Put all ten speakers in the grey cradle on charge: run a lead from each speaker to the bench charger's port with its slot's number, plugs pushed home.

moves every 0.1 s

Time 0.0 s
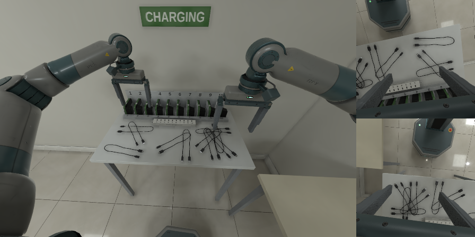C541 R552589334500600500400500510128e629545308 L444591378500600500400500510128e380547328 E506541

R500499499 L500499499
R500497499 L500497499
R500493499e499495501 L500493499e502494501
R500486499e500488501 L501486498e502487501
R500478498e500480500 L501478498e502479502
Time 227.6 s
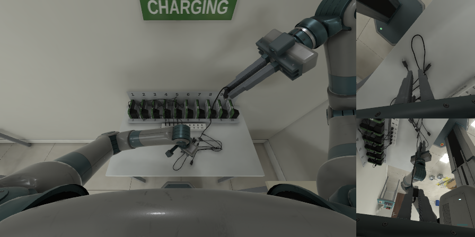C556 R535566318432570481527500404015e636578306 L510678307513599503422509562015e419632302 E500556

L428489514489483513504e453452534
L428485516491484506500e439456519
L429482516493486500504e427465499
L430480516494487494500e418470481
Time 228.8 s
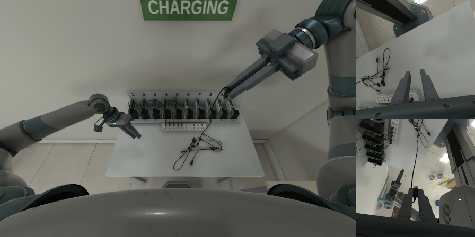C556 R536566318432570481527500404015e637578306 L437657324538592487409539515027e350592278 E500556

L435477517494489487500
L439479516494490488500
L447481514495492489500
L460485510496494492500
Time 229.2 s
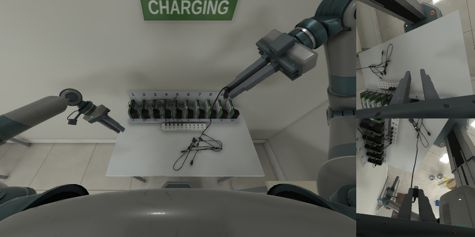C556 R536566318432570481527500404015e637578306 L416650329552584486415553502027e341580266 E500556

L473490506497496495500
L486495503
hold
hold
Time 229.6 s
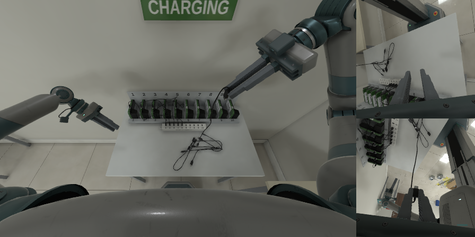C556 R536566318432571481527500404015e637578306 L411649331555582486417556499027e339578263 E500556

hold
hold
hold
L502499499
hold
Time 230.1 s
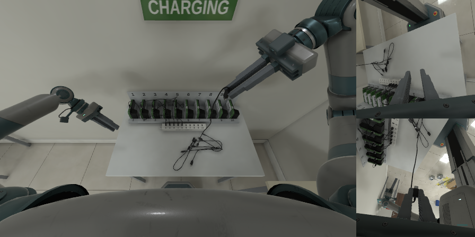C556 R536566318432571481527500404015e637578306 L411649331555582486417555499027e339578263 E500556

hold
L501499498
hold
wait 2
R500500499
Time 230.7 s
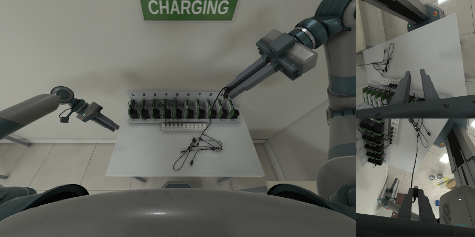C556 R536566318432570481527500404015e637578306 L411649331555582486417555499027e339578263 E500556

R499500499
R496500499
R493499499
R487499499
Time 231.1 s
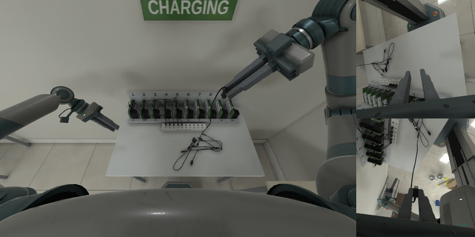C556 R534567318432571481527500404015e636578307 L411649331555582486417555499027e339578263 E500556

R481499499
R474499499
R468499499
R460499500
